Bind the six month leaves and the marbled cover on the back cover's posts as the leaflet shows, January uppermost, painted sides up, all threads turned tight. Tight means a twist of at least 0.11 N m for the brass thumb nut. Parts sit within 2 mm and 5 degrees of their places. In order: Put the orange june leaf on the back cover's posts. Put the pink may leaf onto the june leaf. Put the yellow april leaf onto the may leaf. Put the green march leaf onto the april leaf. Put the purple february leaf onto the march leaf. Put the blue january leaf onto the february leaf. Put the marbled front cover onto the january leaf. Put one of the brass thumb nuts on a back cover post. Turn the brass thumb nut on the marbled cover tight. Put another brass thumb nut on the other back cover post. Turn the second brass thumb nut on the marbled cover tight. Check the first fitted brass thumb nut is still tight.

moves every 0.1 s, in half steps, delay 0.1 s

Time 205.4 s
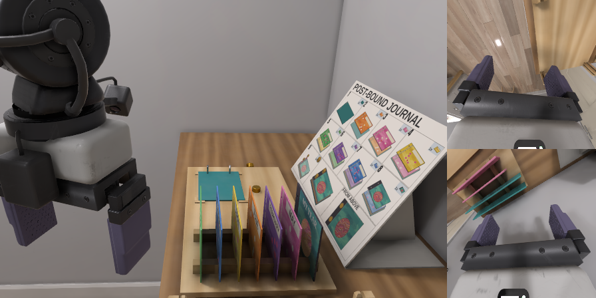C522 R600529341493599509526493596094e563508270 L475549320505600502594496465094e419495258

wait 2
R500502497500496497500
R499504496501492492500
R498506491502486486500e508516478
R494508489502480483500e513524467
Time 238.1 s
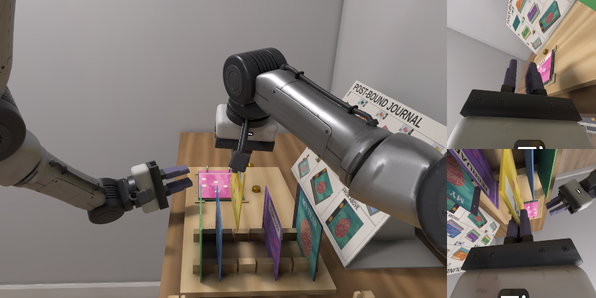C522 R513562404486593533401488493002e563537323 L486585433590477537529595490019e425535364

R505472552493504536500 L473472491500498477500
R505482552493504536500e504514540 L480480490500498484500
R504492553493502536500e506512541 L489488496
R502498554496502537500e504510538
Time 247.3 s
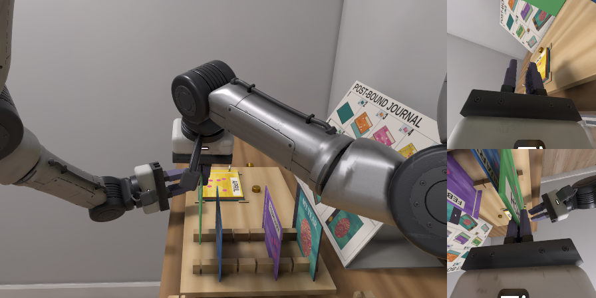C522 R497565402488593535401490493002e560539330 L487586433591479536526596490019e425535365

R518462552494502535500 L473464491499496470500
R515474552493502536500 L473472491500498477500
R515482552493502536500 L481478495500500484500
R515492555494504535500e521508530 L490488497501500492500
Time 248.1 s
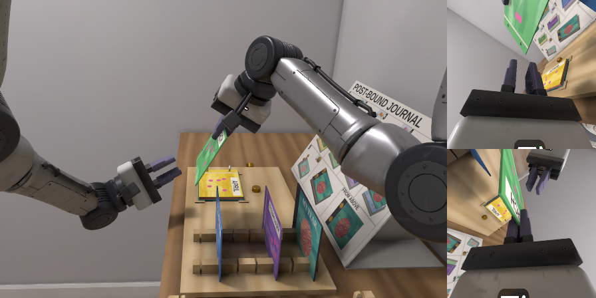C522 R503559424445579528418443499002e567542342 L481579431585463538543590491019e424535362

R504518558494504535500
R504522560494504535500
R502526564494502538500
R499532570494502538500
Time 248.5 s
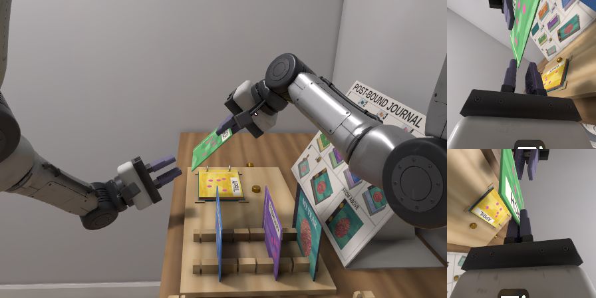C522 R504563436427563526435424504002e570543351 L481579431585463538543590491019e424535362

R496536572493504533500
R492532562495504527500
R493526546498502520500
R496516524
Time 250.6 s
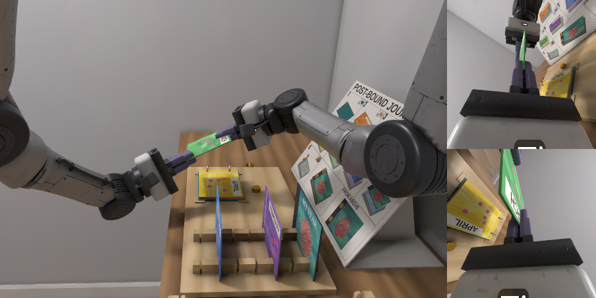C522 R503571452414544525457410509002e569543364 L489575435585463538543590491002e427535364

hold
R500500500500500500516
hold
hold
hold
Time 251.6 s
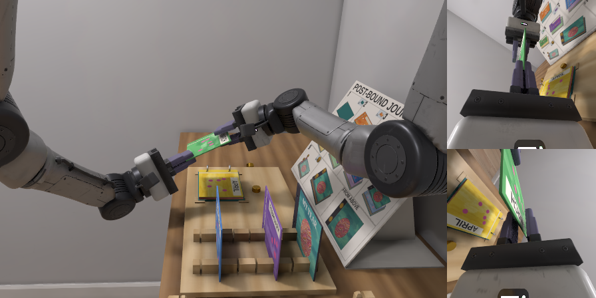C522 R504570452414544525457410509018e570543363 L489575435585463538543590491002e427535364

R538490500507498477500 L512524506497502515500
R528496506509496470500 L516536510497504525500
R520498512510494467500e510500515 L517542512496504534500
R515500516510494464500 L519544511494506538500
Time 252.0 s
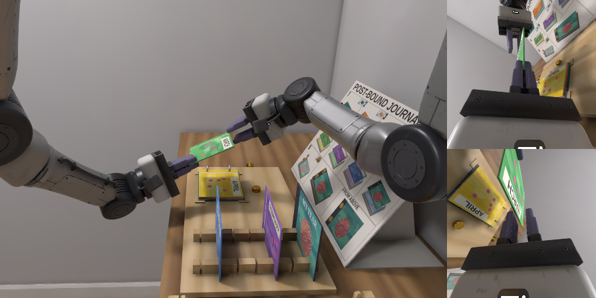C522 R512568453422557526442418504018e575543364 L492581436589475537531594489002e426535367

R511504517510496464500 L517542512496506537500
R508508524510496464500 L517542512496506534500
R504512528510496467500 L517540512498504530500
R500510526509496475500 L512530509497502522500
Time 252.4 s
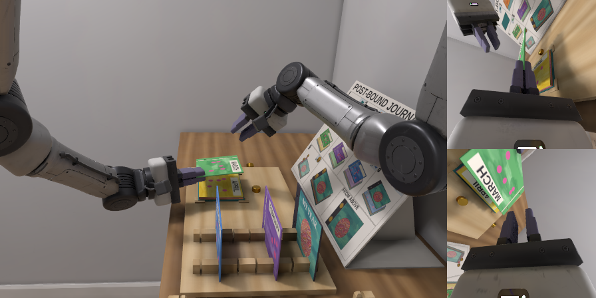C522 R514569457438573529423436496018e575543370 L496590439594500533506599485002e426533372

L505514503
R501502502500500497500
hold
hold
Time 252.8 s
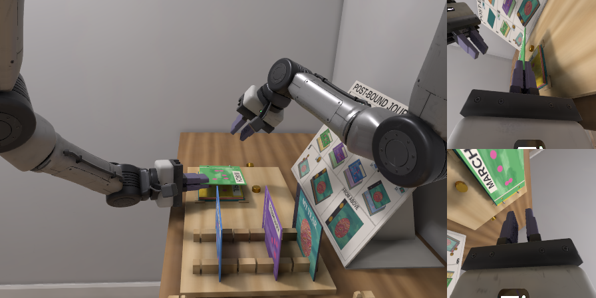C522 R514571459444577530418443494018e575542372 L497593440594507533499599484002e426533372

R504496479500500497500 L498498517
R508494455501500492500 L496498534
R514496430500500484500 L498500537
R519494417500500477500 L498504530
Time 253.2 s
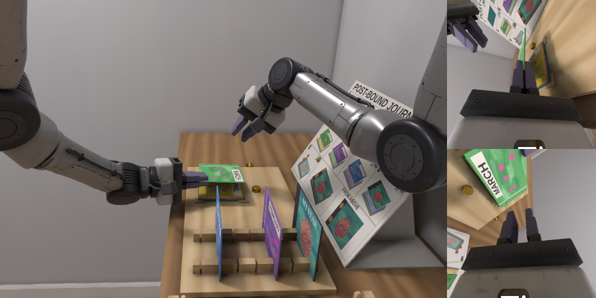C522 R515570453447579530416446493018e576543365 L496593444594507533499599484002e428533377

R522496404501500472500 L498506517
R522500402502500470500 L499508506
R525504402501500469500 L500510500498500501500
R525506402500500467500 L500510500
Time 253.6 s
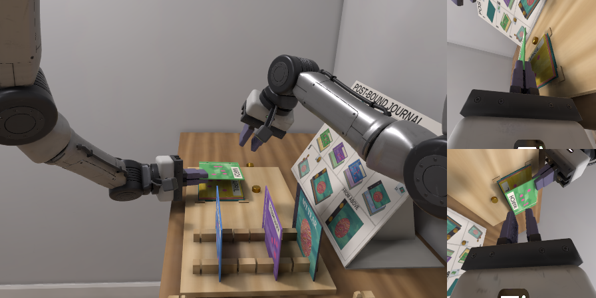C522 R520569433464588531407464493018e580544349 L496594447594507533499599484002e431533379

R523508403501498466500 L501512502497500500500
R523512403503498468500 L501514502494500499526
R524516405501500472500 L500510500500500500500
R520516408500500474500 L500502500506500501500
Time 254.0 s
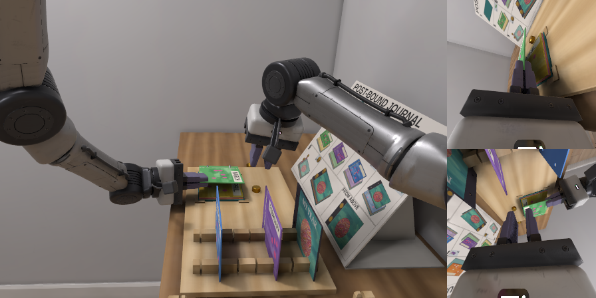C522 R525571412486594532401488492018e584541334 L496597447594507533499598481002e434533381

R515514425501500482500 L500500500510500503500
R514510446501500489500 L500500500511500501500
R508506471501500494500 L500500500508500501500
L500500500506500501500
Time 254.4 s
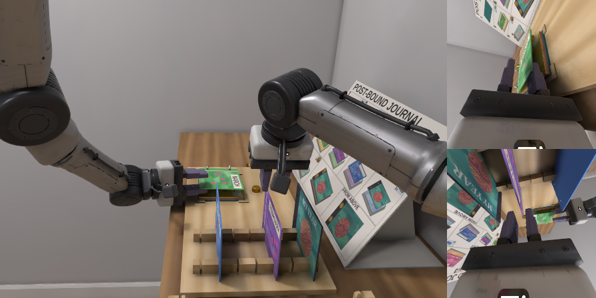C522 R528574398497594533400499492018e587538324 L496597447594506533498599488028e435533381

hold
hold
hold
hold
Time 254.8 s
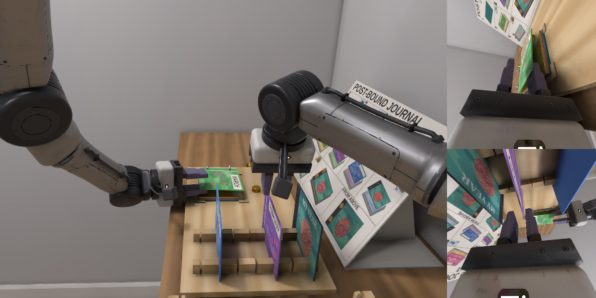C522 R528574397497594533400500492018e586538324 L496597447594506533497599490028e435533380

R500536500 L495498484
R500568500 L490498467
R500566497 L487500457
R500540500500500500482 L489500460
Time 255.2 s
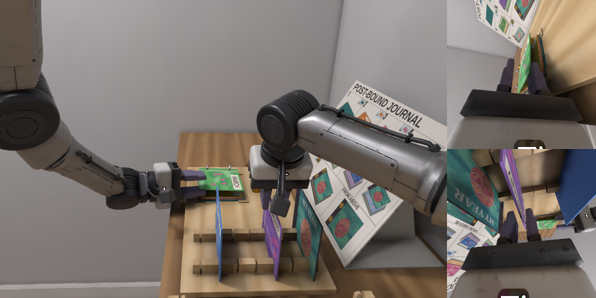C522 R528584397497594533400500492018e587538324 L494597442594506533497599490028e430534375

R501520502 L489498463
R500508500 L489498463
L492500476
hold
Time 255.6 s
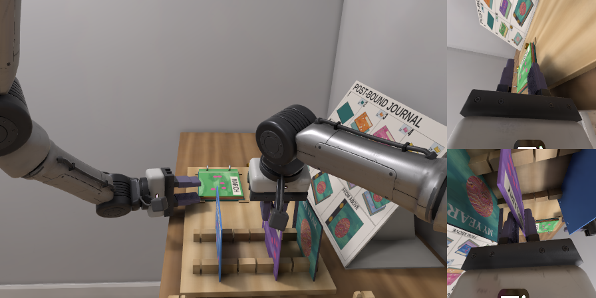C522 R528587397497594533400500492006e587538325 L492597435594506533497599490028e425534369

R501500502
hold
L499500498
hold
hold
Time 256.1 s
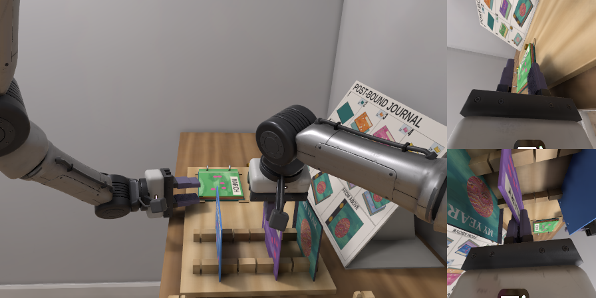C522 R528587398497594533400500492002e587538325 L492597435594506533497599490028e425534369

R498476501 L496488498501500494492
R500450503 L490476497502498486500
R497422510e492504509 L485466497499496476500e502506483
R496406518498500501500e484508518 L483462495498496468500
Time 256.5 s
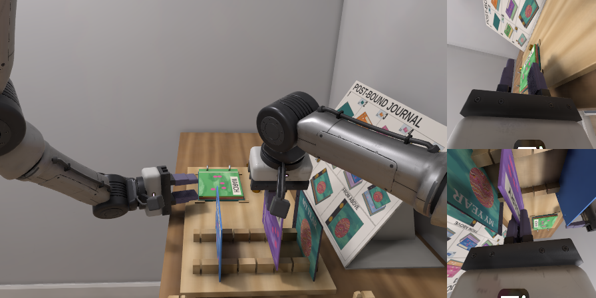C522 R528577398497594533400500492002e586538325 L490592434594497534507599490019e424534367

R499406534497502512500e483510526 L479460493500496464500
R500416546496502524500 L474460493500496464500
R502434552496502531500 L474462493500496467500
R501454553494502535500 L474464493499498470500
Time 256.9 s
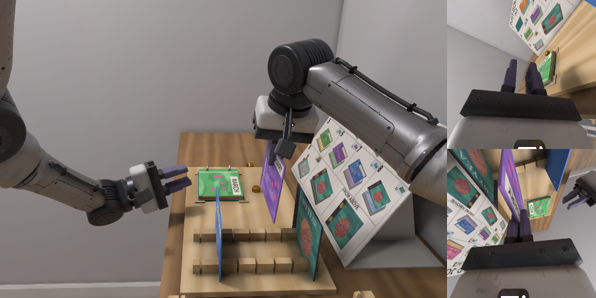C522 R528559407484594530401485494002e583540331 L485584433589474537532594490020e425535364

R498470552493502536500 L475470491500498477500
R494482553494504538500 L479478493500498484500
R491492553494504538500 L489488496
R488500553494502538500
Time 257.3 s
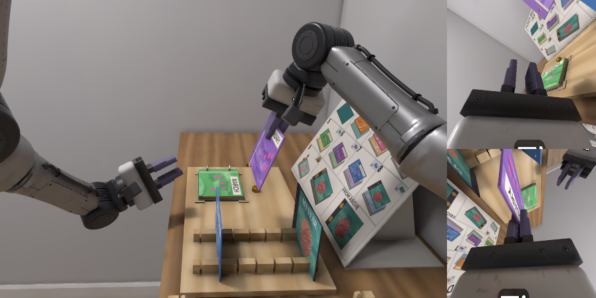C522 R527555418459587526409458497002e582542338 L481579431585463538543590491020e424535362

R482506555494502538500
R476512554493502536500
R470520556493504536500
R467526559494504538500
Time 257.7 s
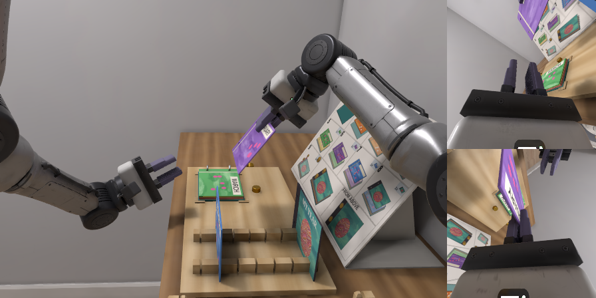C522 R522558430437574522424435502002e579543345 L481579431585463538543590491020e424535362

R458530560494502538500
R451534564493502536500
R443540567493504536500 L498500501
R439544565493504533500e450496557
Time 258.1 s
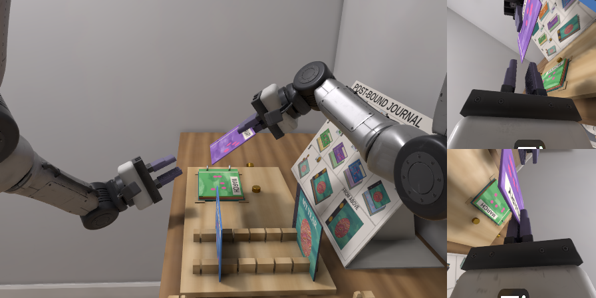C522 R512565444419555520445417507002e572544356 L481579431585463538543590491020e424535362

R445538553496502524500e454494551
R457526539498502517500
R478514520
hold
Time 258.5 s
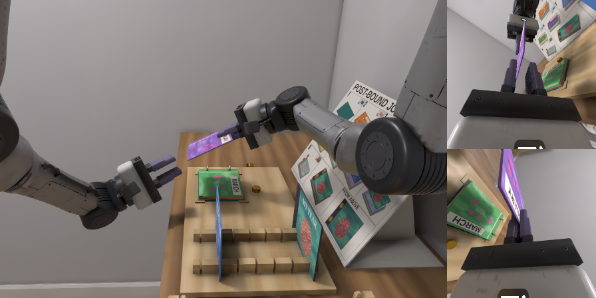C522 R503571453412544521457410510002e565543365 L481579431585463538543590491020e424535362

hold
hold
L520492510
L539484518
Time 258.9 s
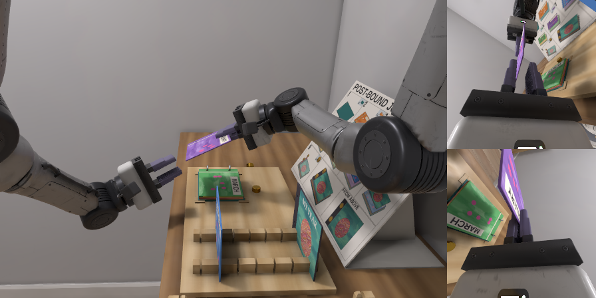C522 R503571452413544521457410510002e565543364 L482578432585463538543590491020e425535362

L540482519
L527486512500500500480
L514492505
L507498502
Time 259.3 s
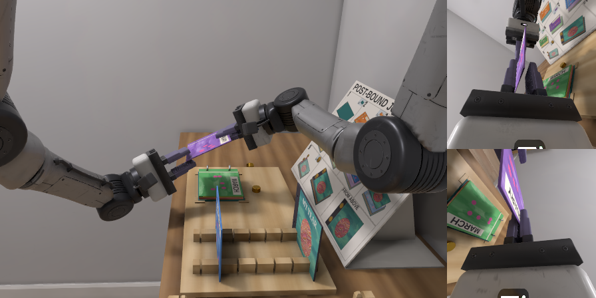C522 R503571452413544521457410510002e565543364 L489575435585463538543590491020e426536363

hold
hold
L500500500
hold
